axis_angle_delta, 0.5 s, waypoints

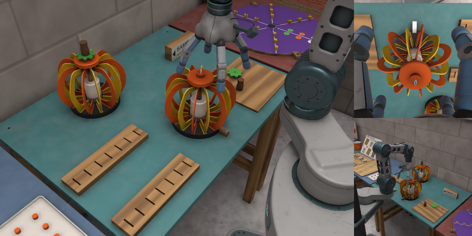R 382 -220 222, 0 0 -100, 91 41 0, 160, tips 0 -92 158, 91 0 158, 0 92 158, -90 0 158. Base. Camera 249 542 748, 22 -70 -69, -95 -30 1

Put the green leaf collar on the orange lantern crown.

position: 0.0 -0.5 1.7; rotation: -0.01 -0.05 1.00 0.2; gripper: 14.0; thumb: 0.0 1.3 -0.1; index: -1.3 0.0 -0.1; middle: 0.0 -1.3 -0.1; ring: 1.2 0.0 -0.1
base: 0.0 0.0 0.0
